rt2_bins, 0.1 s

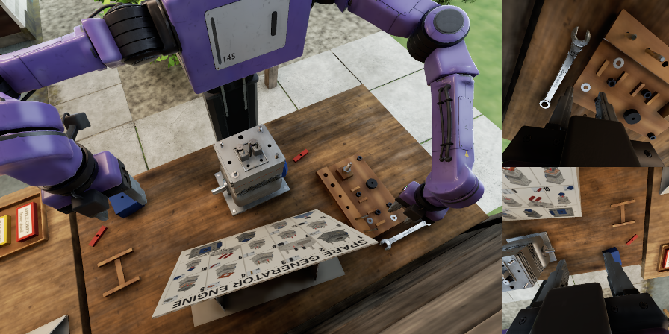R 390 -383 1125, 0 0 -100, -1 -100 0, 60. L 616 228 849, -1 0 -100, -93 -36 1, 39. Base. Camera 627 -217 1539, -43 16 -89, 43 90 -4

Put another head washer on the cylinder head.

0 128 128 128 128 128 128 91 128 128 128 128 128 127 158 128 128 128
